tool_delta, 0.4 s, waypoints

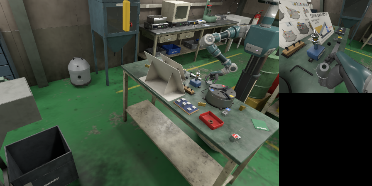R 685 756 1293, -38 85 -36, -68 0 73, 48, tips 14 14 124, 24 77 126, 6 77 125, -9 40 59, -21 40 53. Base. Camera 1618, 3 58 82, 100 -6 0

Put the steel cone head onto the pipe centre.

R570529435495500507485t503530494i498486498m500484496r499501498l500501498
